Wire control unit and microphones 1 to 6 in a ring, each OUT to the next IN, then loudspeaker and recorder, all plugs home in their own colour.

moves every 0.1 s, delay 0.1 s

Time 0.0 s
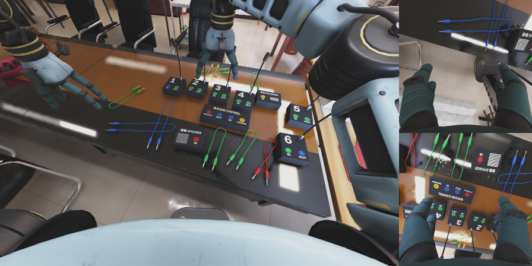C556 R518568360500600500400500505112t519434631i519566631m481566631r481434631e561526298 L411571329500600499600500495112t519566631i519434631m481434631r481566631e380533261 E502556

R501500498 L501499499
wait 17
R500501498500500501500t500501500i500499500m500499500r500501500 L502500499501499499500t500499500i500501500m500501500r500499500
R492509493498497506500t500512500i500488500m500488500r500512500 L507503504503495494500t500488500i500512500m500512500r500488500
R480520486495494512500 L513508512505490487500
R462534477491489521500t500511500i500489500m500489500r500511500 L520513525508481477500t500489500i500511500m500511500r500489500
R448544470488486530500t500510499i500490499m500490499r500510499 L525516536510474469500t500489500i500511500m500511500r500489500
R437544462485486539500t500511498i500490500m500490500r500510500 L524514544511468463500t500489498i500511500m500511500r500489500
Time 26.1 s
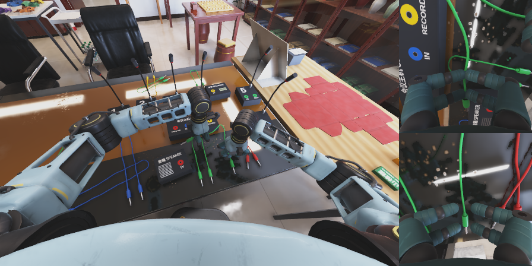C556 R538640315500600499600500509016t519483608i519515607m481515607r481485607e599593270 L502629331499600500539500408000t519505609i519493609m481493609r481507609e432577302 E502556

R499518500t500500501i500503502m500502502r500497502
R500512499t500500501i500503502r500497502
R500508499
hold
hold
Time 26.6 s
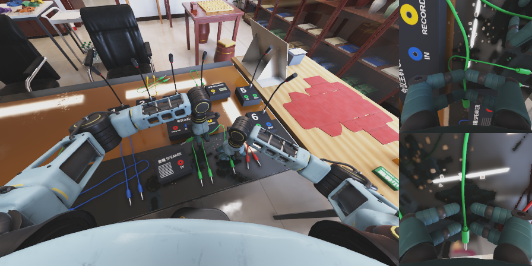C556 R538647316500600500599500513015t519484608i519515609m481515608r481485608e599595269 L502629331499600500539500408000t519505609i519493609m481493609r481507609e432577302 E502556

hold
R499500499t500505500i500495500m500496500r500505500
hold
Rm500495500
Rt500505500i500495500m500496500r500505500
Rt500505500i500495500m500496500r500504500
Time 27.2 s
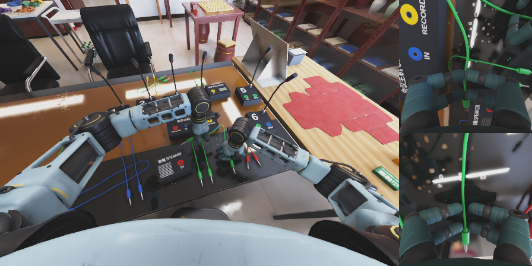C556 R538648316500600500599500512007t519488609i519512609m481512609r481488609e599595269 L502629331499600500539500408000t519505609i519493609m481493609r481507609e432577302 E502556

Rm500496500r500504500
Rt500505500i500495500m500501500r500499500
Rt500505500i500495500m500501500r500499500
Rt500505500i500495500
Rt500502499i500497498m500497499r500503499
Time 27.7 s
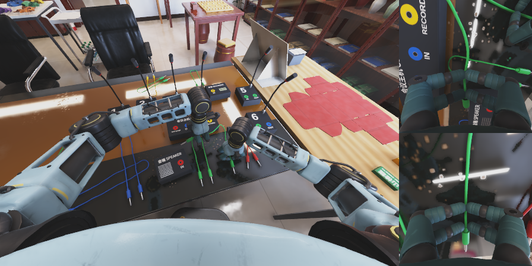C556 R538648316500600500599500512000t519494610i519508610m481510609r481490609e599595269 L502629331499600500539500408000t519505609i519493609m481493609r481507609e432577302 E502556

Rt500505496i500492494m500492496r500508496
Rt500507493i500488490m500488492r500512492
Rt500508492i500487489m500488491r500512491
Rt500508493m500489492
Rr500510492
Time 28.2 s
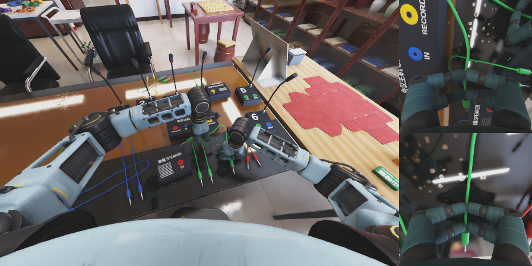C556 R538648316500600500599500512000t519494609i519507610m481508608r481493608e599595269 L502629331499600500539500408000t519505609i519493609m481493609r481507609e432577302 E502556

hold
hold
hold
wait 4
R500487500 L496496500502498495500
R500474501503500500500 L493493501505496490500
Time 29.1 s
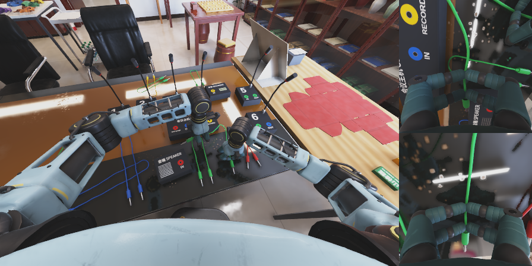C556 R538648316500600500599500512000t519494609i519507609m481507608r481493608e599595269 L502629331499600500539500408000t519505609i519493609m481493609r481507609e432577302 E502556

R499458507510501501500t500507495i500489492m500492494r500508494 L488489502508493484500
R498450512517502502500t500505497i500493495m500495497r500505497e512486504 L484486503511491480500
R497449517525503503500t500503498i500495497m500498499r500503499 L481483504513489476500
R498453520530504503500m500497498r500503498 L479481504516488474500
R497457522534504503500 L478480504518488473500i500507495m500505496
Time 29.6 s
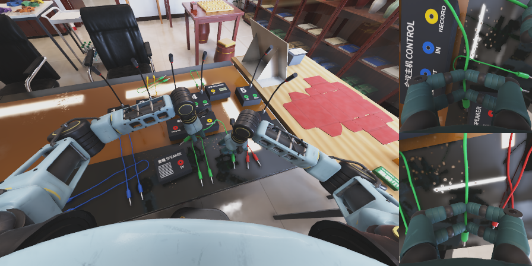C556 R538633319499599515599500511000t519494610i519507610m481508609r481492609e602591270 L499625333520597512547501412000t519505609i519493609m481493609r481507609e418579296 E502556

R497460523535504503500 L477479503519488474500t500495496i500508494m500507495r500494495
R497462523536504503500 L476479503520488474500t500494495i500509493m500508494r500493494
R497463522536504503500 L476479503521488475500t500495496i500508494m500507495r500494495
R498463521537504502500 L476479502522488476500t500497498i500505497m500503498r500497498
R497463521537504502500e500510488 L476479501523488477500
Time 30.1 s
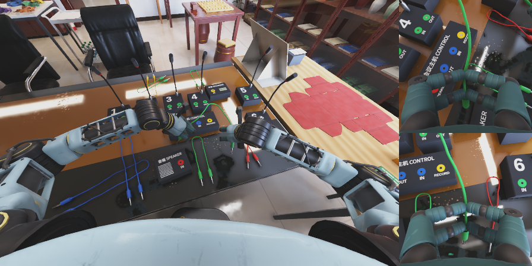C556 R537617330498581559600500505000t519494610i519507610m481508609r481492609e606589267 L490617336548578540562502422000t519505609i519493609m481494609r481507608e396580280 E502556

R497464520537505501500e494519484 L476480500524488477500
R497465519536505501500e488526481 L476481501525488478500
R498467517535504500500e485528478 L479481502526489479500m500504497
R498470515532504500500e484528477 L485482507526490480500
R499475513527503499500e483525479 L496486522524491483500e520548470
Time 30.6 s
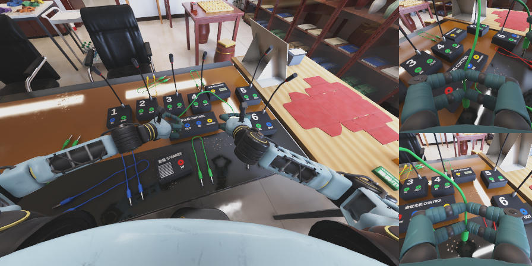C556 R536602339501544590600500499000t519494610i519507610m481508609r481492609e604596262 L481608338558544569576503435000t519505609i519493609m481493609r481507609e384579261 E502556

R499481510522503499500e484522482 L509492539520491487500e538560490
R500487507516502499500e487517485 L522498555514493491500e549556516
R501492505511502499500e490512488 L533502563e552542539
L540503567e553526553
L544504567e554515558
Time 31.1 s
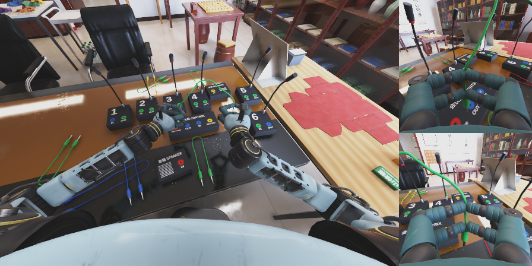C556 R536594344505517598600500495000t519494610i519507610m481508609r481492609e598604255 L485604354556514582582504443000t519505609i519493609m481493609r481507609e396597259 E502556

R500499499502500500500 L546505567e556506558
L546506566e558499555
L543507562e558494550
L540507557e557490543
L533507547t500496497i500506496m500505496r500496497e551488535
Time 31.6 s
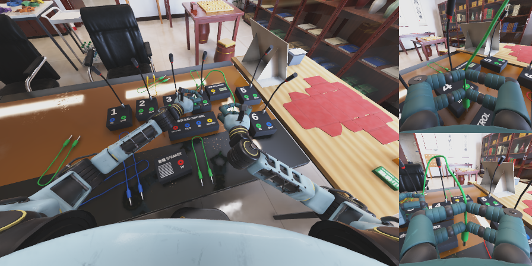C556 R535593344505514599600500495000t519494610i519507610m481508609r481492609e597605254 L502606380555513582583504444000t519505609i519493609m481493609r481507609e417600280 E502556

L527506538r500495496e544488527
L520504526t500495497i500507495m500506496r500494496e534490519
L513503517t500495496m500507495r500494495e524492513
L508501509i500508494r500493495e515495508
Li500509493m500508494e508497504
